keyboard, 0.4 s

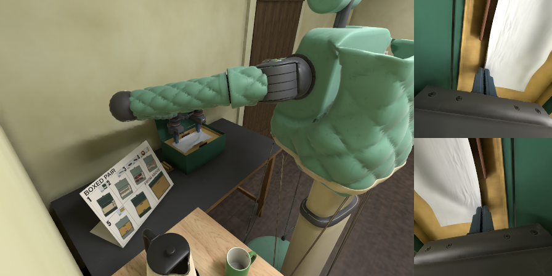R -53 781 1339, 0 100 0, -72 0 69, 2. L -187 782 1199, 0 100 0, 73 0 -69, 2. Base. Camera 1707, 1 53 85, 100 -1 0

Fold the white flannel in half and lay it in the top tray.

R> z18 L> d1 z14
